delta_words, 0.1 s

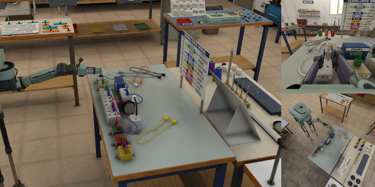R -280 952 2047, 96 12 25, 26 -1 -97, 18. Base. Camera 1060, 1 49 87, 100 -1 0

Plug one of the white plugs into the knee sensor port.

R down 11 near 1 tipleft 1 close 9 B500500500
